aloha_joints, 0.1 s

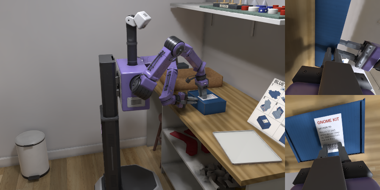R joints 147 1 33 100 -17 -53 53, 509 -50 92, 19 3 -98, 13 -99 0, 36. L joints 102 -9 60 112 -28 145 -15, 453 -58 67, 98 13 -17, 17 2 99, 12. Torso joints 647. Base. Camera -176 -1677 778, 16 92 -37, 98 -17 -1
[1.788, -0.152, 1.050, 1.946, -0.493, 2.529, -0.270, 0.13, 2.564, 0.023, 0.570, 1.746, -0.297, -0.922, 0.928, 0.38, 0.647, 0.000, 0.000, 0.000]

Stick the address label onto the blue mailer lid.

[1.784, -0.146, 1.053, 1.944, -0.492, 2.521, -0.271, 0.13, 2.571, 0.032, 0.578, 1.737, -0.274, -0.959, 0.928, 0.38, 0.646, 0.000, 0.000, 0.000]
